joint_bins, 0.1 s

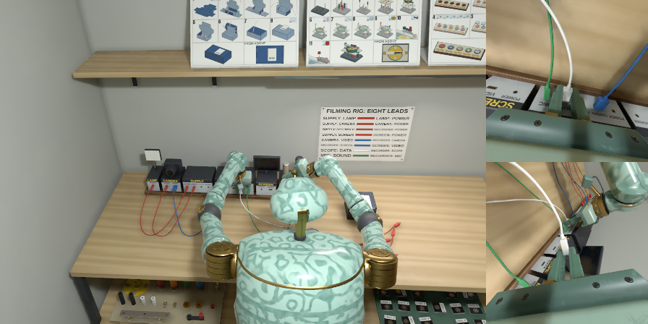R joints 84 9 -43 66 105 -78 78, 688 50 169, 23 83 -50, 16 48 86, 10. L joints 88 22 -45 57 90 -120 60, 719 257 64, 22 -1 -98, 2 100 -1, 16. Torso joints 186. Base. Camera -772 37 1262, 82 11 -57, 10 -99 -4

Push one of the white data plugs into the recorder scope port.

128 128 128 128 128 128 128 0 128 128 128 127 127 129 127 0 128 128 128 128
